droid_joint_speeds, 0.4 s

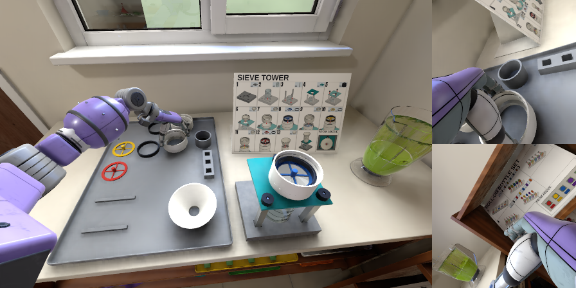R joints -38 16 4 130 67 41 43, 264 -315 94, 98 21 0, 21 -98 0, 96, tips 15 -12 123, 21 106 124, 4 106 125, -13 107 122. L joints 63 55 -26 76 78 -62 -31, 573 387 52, 0 0 -100, -87 50 0, 95, tips 16 12 123, 21 -99 126, 4 -98 125, -12 -96 122. Torso joints 397. Base. Head 24 43. Camera 173 34 501, 66 30 -69, 41 -91 0

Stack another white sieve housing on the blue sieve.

[0.00, 0.00, 0.00, 0.00, 0.00, 0.00, 0.00, 0.00, 0.000, 0.000, 0.000, 0.000, 0.000, 0.000, 0.000, 0.000, 0.000, 0.000, 0.000, 0.000, 0.10, 0.13, 0.01, 0.62, -0.09, -0.27, 0.55, 0.17, -0.003, -0.001, 0.001, 0.000, 0.000, 0.000, 0.000, 0.000, 0.000, 0.000, 0.000, 0.000, 0.000, 0.000, 0.000, 0.000, 0.00, 0.00]
